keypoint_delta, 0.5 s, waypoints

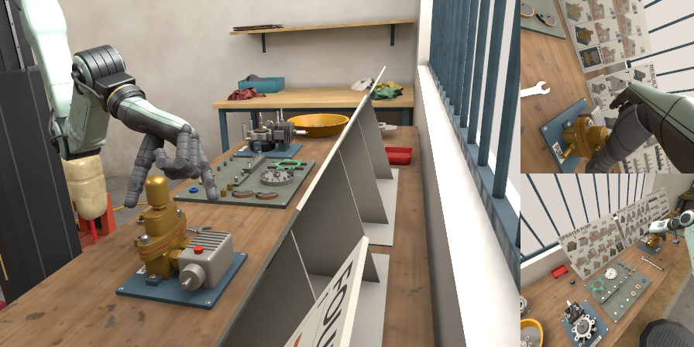R -159 239 625, 0 83 -55, 100 -4 -6, 80, tips 20 -11 148, 20 123 149, 8 53 90, -13 48 80. Base. Camera 363, -2 32 95, 100 7 0

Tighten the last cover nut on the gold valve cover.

R494498495547507505485513530t500521501i500477499m500500500r500500500 B500500500
